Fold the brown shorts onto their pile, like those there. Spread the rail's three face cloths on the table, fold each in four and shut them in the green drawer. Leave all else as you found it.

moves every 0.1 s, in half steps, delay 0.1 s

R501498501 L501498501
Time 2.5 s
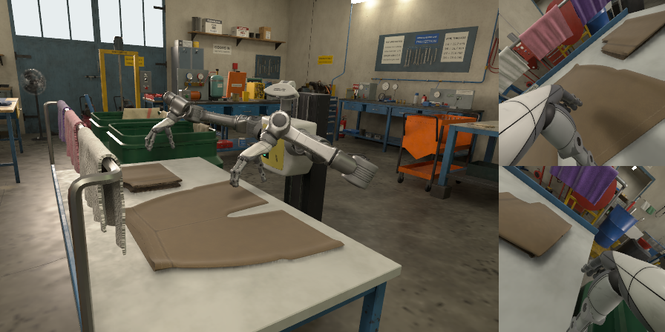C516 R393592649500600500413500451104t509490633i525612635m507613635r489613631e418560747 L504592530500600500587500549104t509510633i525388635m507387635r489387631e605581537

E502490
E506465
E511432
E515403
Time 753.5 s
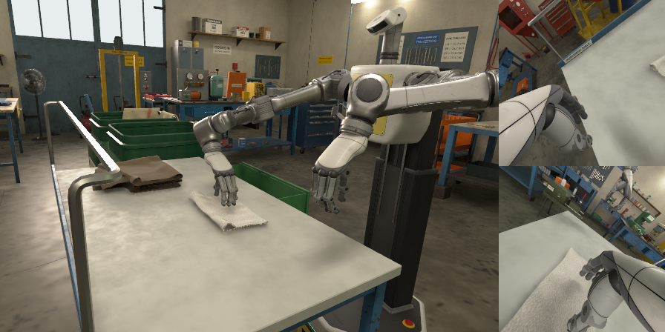C516 R485599502501600499551498414081t511502634i525600636m507600635r489600632e514535596 L551565417521597515579475556030t515472635i524427635m507427635r489426631e650497419

R502516502 L502498504
R502514502
R502508502
hold
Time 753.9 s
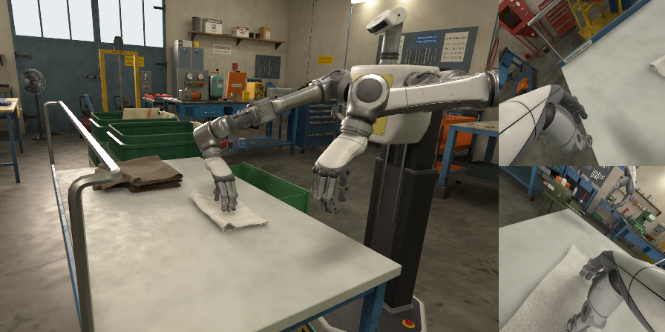C516 R485603501501600499551498414081t511502634i525600636m507600635r489600632e515537594 L551565417521597515579475556030t515472635i524427635m507427635r489426631e650497419

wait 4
L500496504
hold
hold
hold
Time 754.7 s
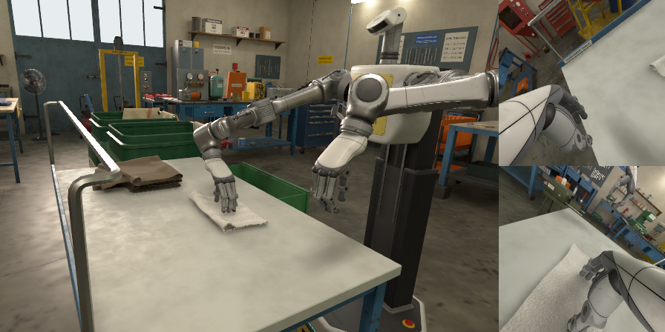C516 R485603501501600499551498414081t511502634i525600636m507600635r489600632e515537594 L550565417521597515579475556030t515472635i524427635m507427635r489426631e650497419

R502498504
R502500504
R502502504
R502504502
R502504502
R502504502
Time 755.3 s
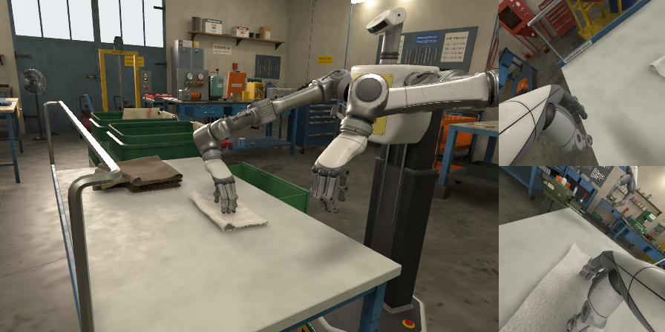C516 R485604501501600499551498414081t511502634i525600636m507600635r489600632e516537594 L550565417521597515579475556030t515472635i524427635m507427635r489426631e650497419

R504504504
R504504504r500499500
R502504504t500506500i500497500m500498500r500496500
R502506502t500512500i499494500m500496500r500495500
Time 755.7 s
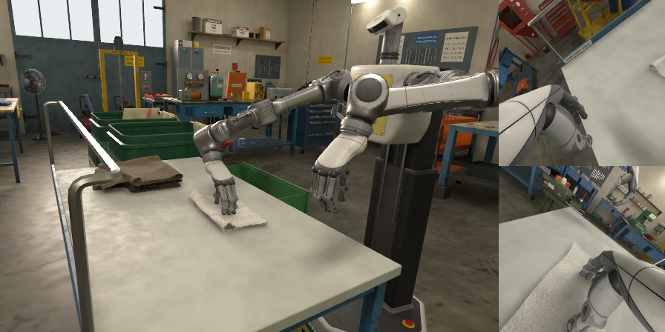C516 R485605502501600499551498414081t511503634i525600636m507600635r489599632e516538594 L550565417521597515579475556030t515472635i524427635m507427635r489426631e650497419

Rt500517500i499491501m500494500
Rt500517499i499490500m500493499r500496500
R502504504t500511500i500492500m500493500r500494500
R502506504t500505499i500494499m500494500r500492500
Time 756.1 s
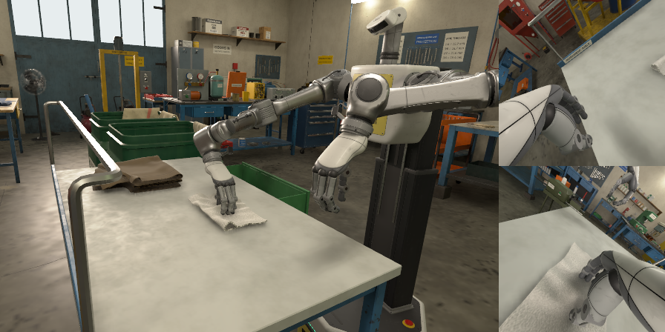C516 R485606501500600498551498414057t513518634i524590636m507593635r489593632e516538593 L551565417521597515579475556030t515472635i524427635m507427635r489426631e650497419

Rt499502499i500495499m500493500r500491500
Rt499501499r500492500
Rt499500500i500498500m500497500r500496500
Rt499496501i501502501m500502501r500503500
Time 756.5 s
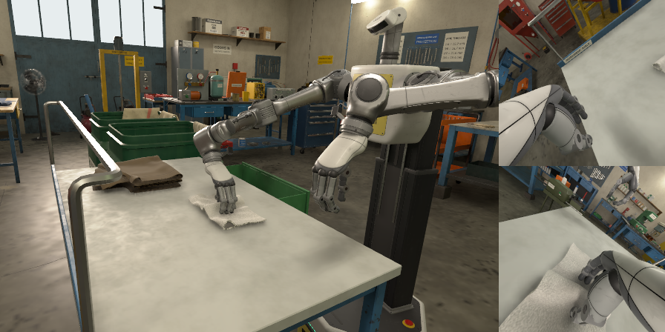C516 R485606501500600498551498414053t513517633i524587635m507587635r489584632e516538593 L550565417521597515579475556030t515472635i524427635m507427635r489426631e650497419

Rt499492501i501506501m500506501r500509500
Rt498490500i501507500m500507500r500510500
Rt498490499i500507499m500507500
Rt499492499i500506499m500506500
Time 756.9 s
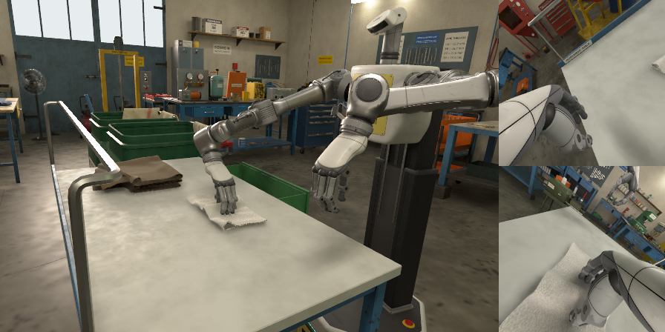C516 R485606501500600498551498414064t512512634i525592636m507592635r489593632e516538593 L551565417521597515579475556030t515472635i524427635m507427635r489426631e650497419

Rt499494500
Rt499495500i500503500
Rt500501501i500498501m500501501r500497500
Rt501510500i500494500m500498500r500494500
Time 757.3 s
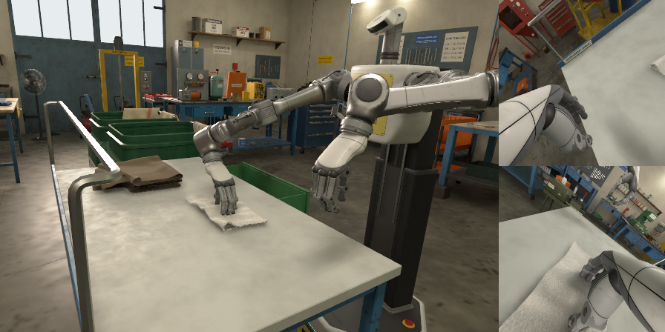C516 R485606501500600498551498414073t511506634i525596635m507595635r489594632e516538593 L550565417521597515579475556030t515472635i524427635m507427635r489426631e650497419

R502506504t501517500i500490500m500496500
Rt501521499i499488500m500494500
Rt501518498i499489500m500494500r500497500
R502504504t501514498i499490499m500493500r500495500
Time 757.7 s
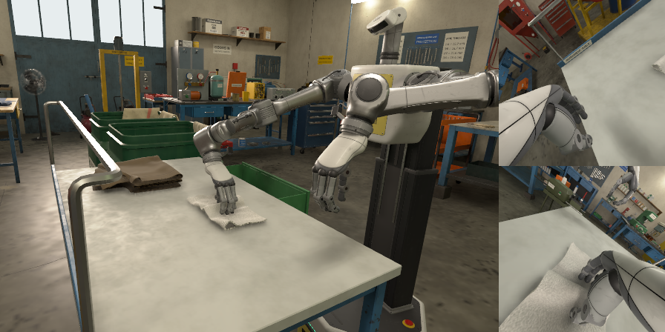C516 R485606501500600498551499414052t514520634i525587635m507591635r489589632e516538593 L551565417521597515579475556030t515472635i524427635m507427635r489426631e650497419

R502504504t500510499i500491499m500493500r500493500
Rt499503500i500494500m500494500r500493500
R502504504t499500500m500496500r500493500
R502506504t499498500m500497500r500494500
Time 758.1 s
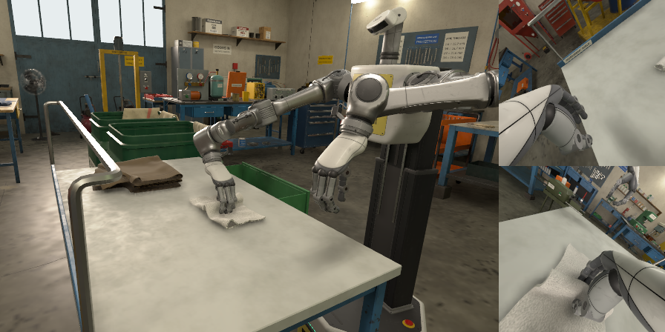C516 R485606501501600498551498414035t515530633i524579635m507582634r489580632e516538593 L550565417521597515579475556030t515472635i524427635m507427635r489426631e650497419

Rt499498501
Rt499495501i501500500r500500499
Rt499495502i501500500m500498501r500501500
Rt499497501m500501501r500501500
Rt500504500i500496500m500499500r500498500
Rt500511498i499492499m500497499r500497500
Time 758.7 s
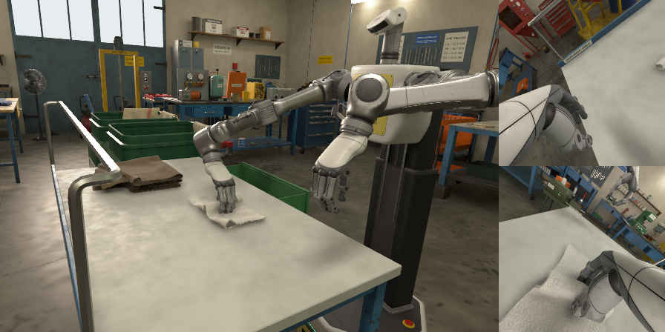C516 R485606501501600498551498414035t515528633i525578635m507581635r489578631e516538593 L551565417521597515579475556030t515472635i524427635m507427635r489426631e650497419

R502504506t501513497i499491498m500496499
Rt501513497i499491498m500496500r500497500
R502506504t500509498i500493499m500496500r500497500
Rt500507498i500494499r500497500
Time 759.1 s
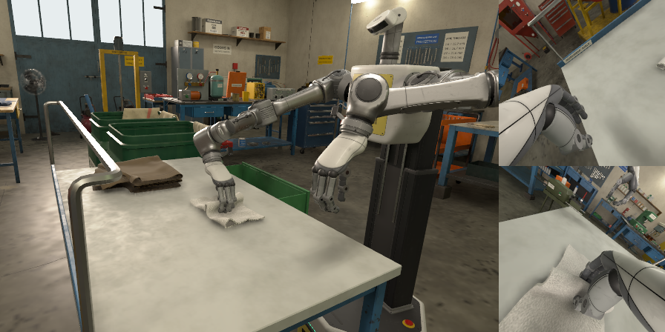C516 R485606501501600498551498414021t517538632i524572634m507577634r489575631e516538593 L550565417521597515579475556030t515472635i524427635m507427635r489426631e650498419

Rt499505499i500495499m500497500r500497500
Rt499505499i500494499m500497500r500497500
Rt499505499
Rt499505499m500497500r500498500
Rt500506498i499494499r500498500
Rt500507498m500497500r500498500
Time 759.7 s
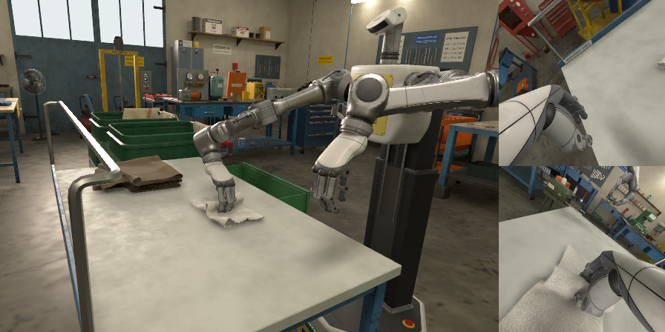C516 R485606501501600498551498414012t517542631i524568634m507572634r489569631e516538593 L551565417521597515579475556030t515472635i524427635m507427635r489426631e650497419

R502506504t500507498i499493499r500498500
Rt500507498r500498500
Rt500507498m500497500
Rt500508498i500493498r500498500
Rt500508498
Rt500509497m500497499r500498500
R502504506t500509497i499492498r500498500
Rt500509497
R502506504t500509497
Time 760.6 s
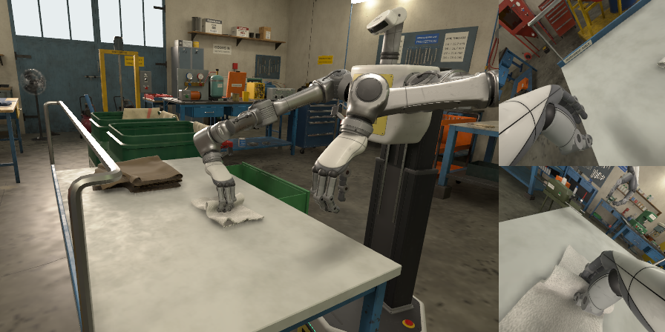C516 R485606501501600498551498414009t517542632i525567635m507569634r489566632e516538593 L550565417521597515579475556030t515472635i524427635m507427635r489426631e650498419

Rt500509497
Rt500509497
Rt500509497
Rt500509497
Rt500509497
Rt500509497
R502494504t500509497
R502488504t500509497
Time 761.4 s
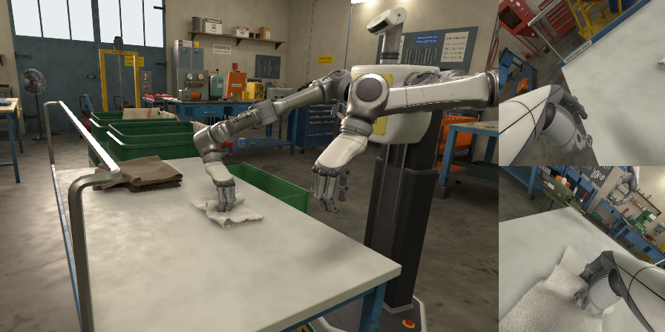C516 R485606501501600498551498414009t517542632i525567635m507569634r489566632e516538593 L551565417521597515579475556030t515472635i524427635m507427635r489426631e650497419

R502480504t500509497m499497500
R502470504t500509497r500498500
R502462504t500510497i499492498
R502458504t500510497
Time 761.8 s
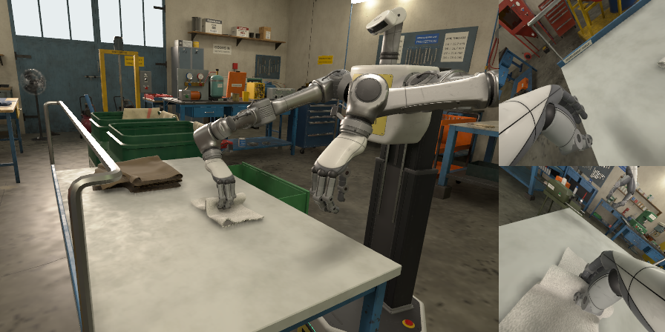C516 R485602501501600499551498414009t517542632i525566635m506568634r489566632e515537595 L550565417521597515579475556030t515472635i524427635m507427635r489426631e650497419

R502456504t500510496
R500454504t500511496i499491497m500497499r500498499
R500454504t500511496
R502454504t500511496
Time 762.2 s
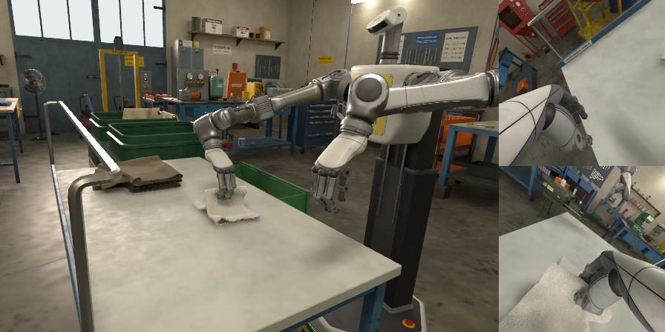C516 R485592502500600499551499414008t517542632i524566635m506568634r489564632e513532598 L550565417521597515579475556030t515472635i524427635m507427635r489426631e650497419

R502454506t500511496
R500454508t500511496e492474500
R500456508t500511496e492472502
R502458508t500511496
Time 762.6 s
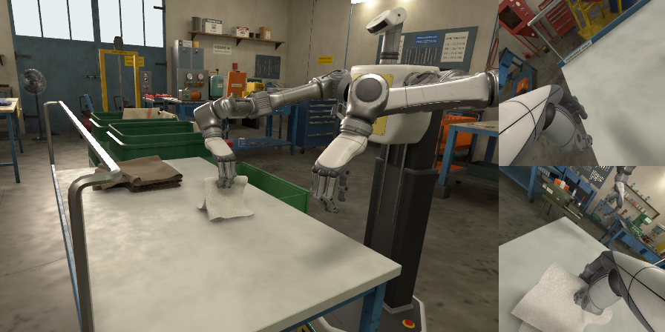C516 R484583502500600499551499414008t517542632i524566635m506568634r489564631e511527600 L550565417521597515579475556030t515472635i524427635m507427635r489426631e650497419

R500462512t500511496
R500464512t500511496
R500468514t500511496
R500472518t500511496
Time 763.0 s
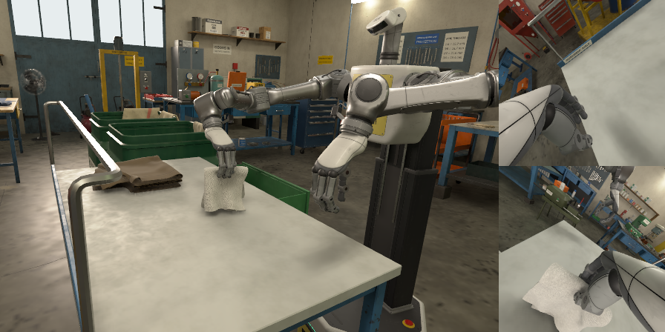C516 R484576504500600498551498414008t517542632i524566635m506568634r489564631e509524603 L550565417521597515579475556030t515472635i524427635m507427635r489426631e650497419

R500476520500502500500t500511496
R500480520502506500500t500511496
R498482522502510500500t500511496
R498486524502510500500t500511496
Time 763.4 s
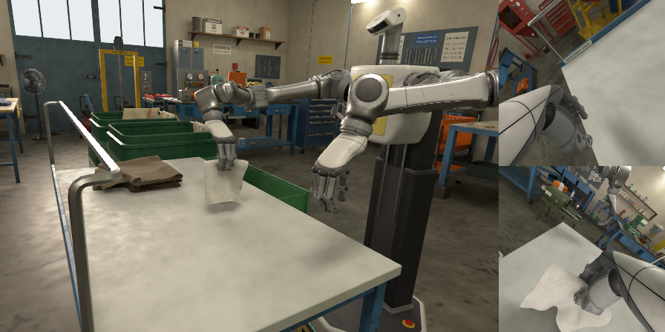C516 R484571508500600499549499413008t517542632i524566635m506568634r489564631e508522607 L550565417521597515579475556030t515472635i524427635m507427635r489426631e650497419

R496488526504512500500t500511496
R498492526504514500500t500511496
R498494526504514502500t500511496
R498496526504514502500t500511496
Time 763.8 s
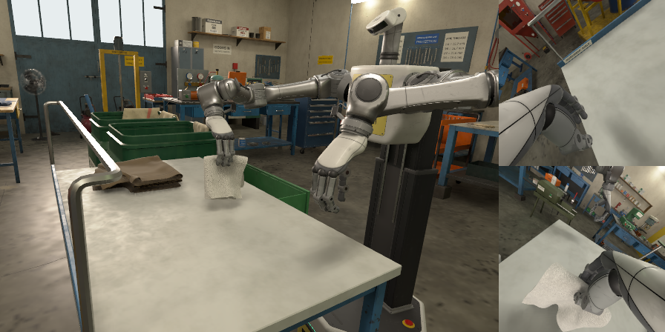C516 R483570512500600502540502408008t517542632i524566635m506568634r489564631e507522614 L550565417521597515579475556030t515472635i524427635m507427635r489426631e650497419

R498496526502514502500t500511496
R500498524502514500500t500511496
R498500524502512500500t500511496e498492522
R498500520502510502500t500511496e498492516
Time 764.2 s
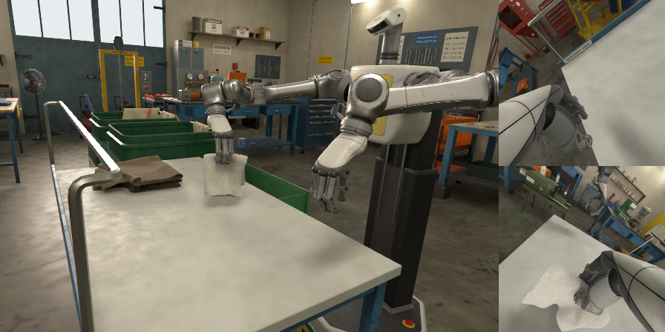C516 R482569517499600504531504405008t517542632i525566635m506568634r489564631e506521620 L550565417521597515579475556030t515472635i524427635m507427635r489426631e650497419

R498498516502508502500t500511496
Rt500511496
R502498504t500511496
Rt500511496
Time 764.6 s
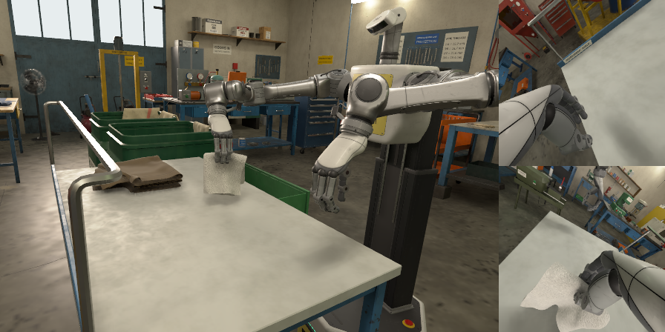C516 R482570519499600505526505404008t517542632i525566635m506568634r489564631e506520622 L550565417521597515579475556030t515472635i524427635m507427635r489426631e650497419

Rt500511496
Rt500511496
Rt500511496
R500498504t500511496
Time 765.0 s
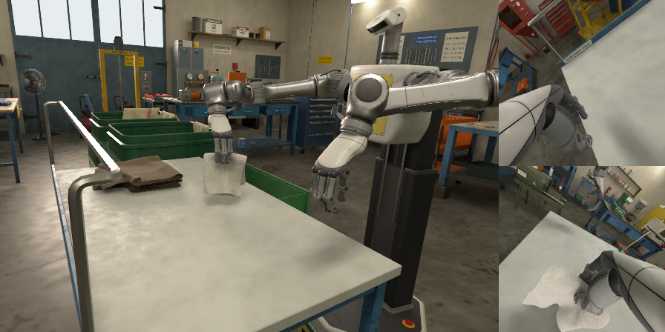C516 R482570519499600505527505404008t517542632i525566635m506568634r489564631e506520622 L550565417521597515579475556030t515472635i524427635m507427635r489426631e650497419

Rt500511496
Rt500511496
Rt500511496
Rt500511496
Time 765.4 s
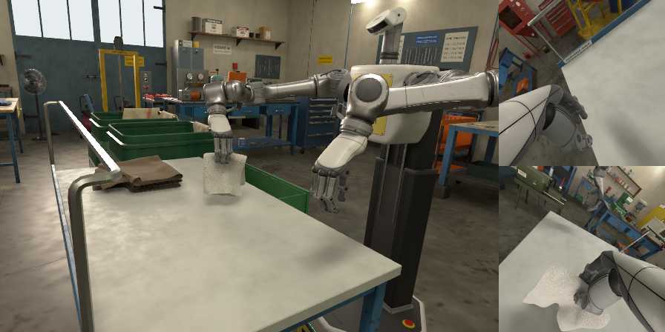C516 R482570520499600505527505404008t517542632i525566635m506568634r489564631e506520622 L550565417521597515579475556030t515472635i524427635m507427635r489426631e650497419

Rt500511496
Rt500511496
Rt500511496
Rt500511496
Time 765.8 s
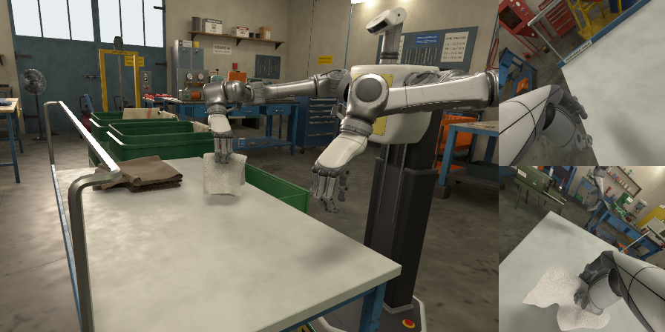C516 R482570520499600505527505404008t517542632i525566635m506568634r489564631e506520622 L550565417521597515579475556030t515472635i524427635m507427635r489426631e650497419

Rt500511496
Rt500511496
Rt500511496
Rt500511496
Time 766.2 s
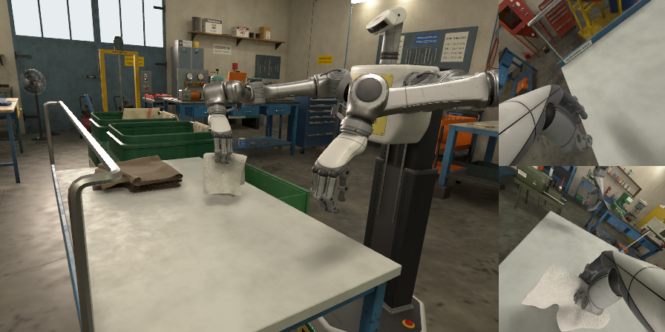C516 R482570520499600505527505404008t517542632i525566635m506568634r489564631e506520622 L550565417521597515579475556030t515472635i524427635m507427635r489426631e650497419

Rt500511496
Rt500511496
Rt500511496
Rt500511496
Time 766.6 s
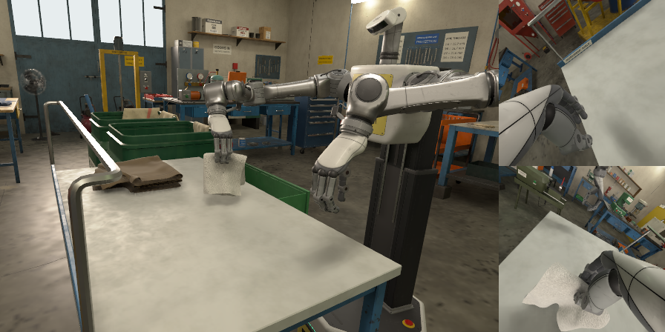C516 R482570520499600505527505404008t517542632i525566635m506568634r489564631e506520622 L550565417521597515579475556030t515472635i524427635m507427635r489426631e650497419

Rt500511496
Rt500511496
Rt500511496
R500498508500506500500t500511496
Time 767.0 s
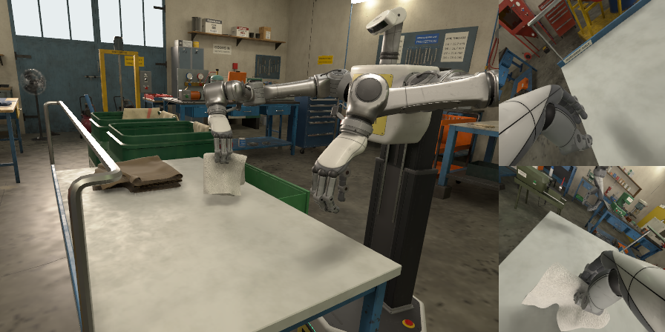C516 R482570520499600505527505404008t517542632i525566635m506568634r489564631e506520622 L550565417521597515579475556030t515472635i524427635m507427635r489426631e650497419

R498496514500512500500t500511496
R498496518502516500500t500511496
R500496518502518500500t500511496
R498496520500520500500t500511496
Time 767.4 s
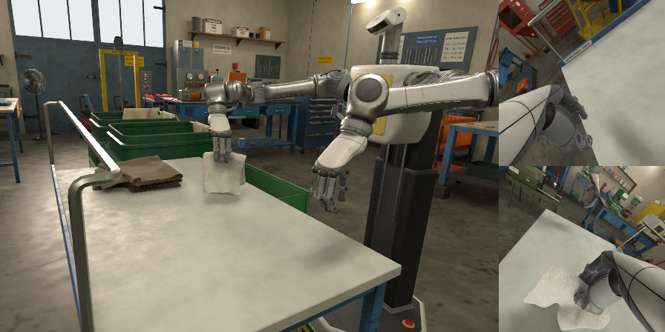C516 R481569522499600506518506402008t517542632i525566635m506568634r489564631e506520626 L550565417521597515579475556030t515472635i524427635m507427635r489426631e650497419

R498496520500520500500t500511496
R498496520502518502500t500511496
R496496522502518502500t500511496
R498494522502520500500t500511496
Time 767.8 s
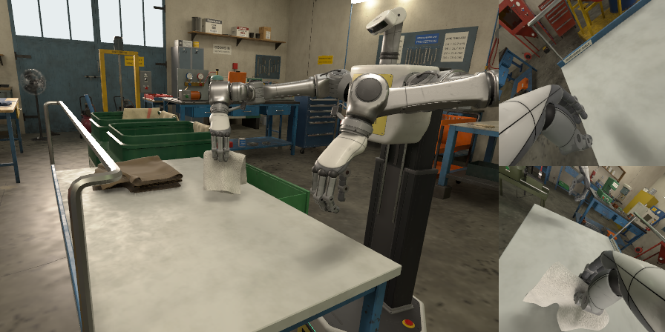C516 R481569526500600507504507400008t517542632i525566635m506568634r489564631e506520631 L550565417521597515579475556030t515472635i524427635m507427635r489426631e650497419

R498494522502522500500t500511496
R498496524502522500500t500511496
R498498524500522500500t500511496
R496496526500522500500t500511496
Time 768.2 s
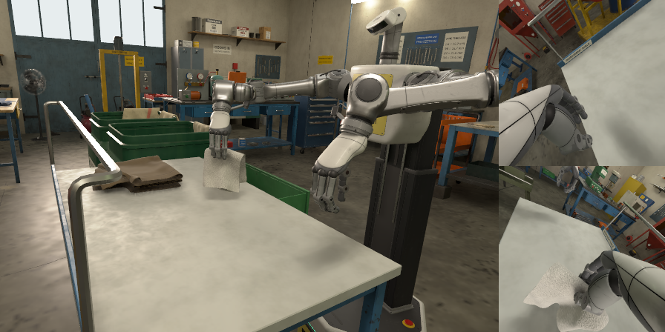C516 R480568529501600508491508401008t517542632i525566635m506568634r489564631e506519635 L550565417521597515579475556030t515472635i524427635m507427635r489426631e650497419

R497496528502522500500t500511496
R499496528502522500500t500511496
R499496528502524500500t500511496
R499496528502524500500t500511496
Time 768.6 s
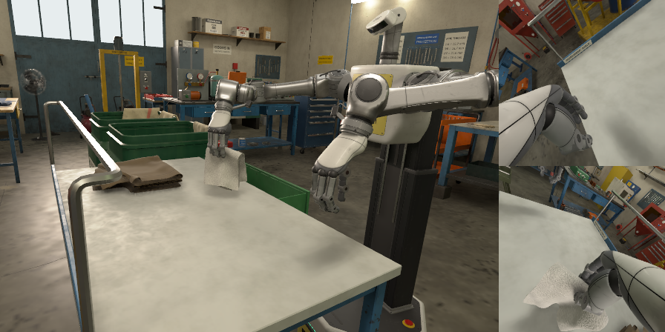C516 R479568535503600509473509404008t517542632i525565635m506568634r489564631e507520641 L550565417521597515579475556030t515472635i524427635m507427635r489426631e650497419

R499498530502524500500t500511496
R499498530502526498500t500511496
R499496532502526498500t500511496e502494516
R497496534504526500500t500511496
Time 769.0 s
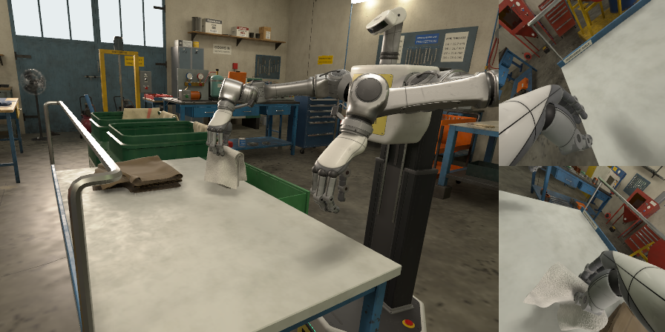C516 R479568541505599510456511411008t517542632i525565635m506568634r489564631e508519646 L550565417521597515579475556030t515472635i524427635m507427635r489426631e650497419

R499498532502526500500t500511496
R499498534502526498500t500511496
R499498536502526498500t500511496
R497498538504528498500t500511496
